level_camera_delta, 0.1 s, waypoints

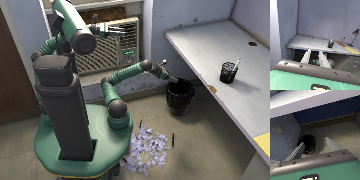R 243 1069 1294, 70 63 34, 40 4 -91, 88. L -86 752 1347, 98 18 10, 10 0 -99, 32. Camera 1628, -1 68 74, 100 1 0

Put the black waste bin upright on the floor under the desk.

R508534505500501502500 L501501500500500500500
